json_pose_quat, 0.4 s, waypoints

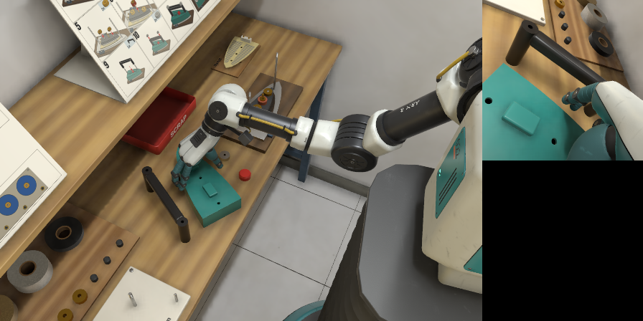R 534 -217 59, -2 2 -100, 66 75 0, 96, tips 15 -12 123, 24 107 124, 7 107 126, -10 40 66, -21 40 59. Base. Camera 246 435 1035, 16 -59 -79, -96 -28 1
{"arm": {"position": [0.534, -0.217, 0.059], "rotation": [0.014, -0.351, -0.936, -0.006], "gripper": 0.096, "thumb": [0.015, -0.012, 0.123], "index": [0.024, 0.107, 0.124], "middle": [0.007, 0.107, 0.126], "ring": [-0.010, 0.040, 0.066], "little": [-0.021, 0.040, 0.059]}, "base": [0.000, 0.000, 0.000]}

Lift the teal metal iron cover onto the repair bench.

{"arm": {"position": [0.534, -0.217, 0.077], "rotation": [0.014, -0.352, -0.936, -0.006], "index": [0.023, 0.106, 0.124], "middle": [0.007, 0.108, 0.125], "ring": [-0.010, 0.041, 0.066]}, "base": [0.000, -0.001, 0.000]}
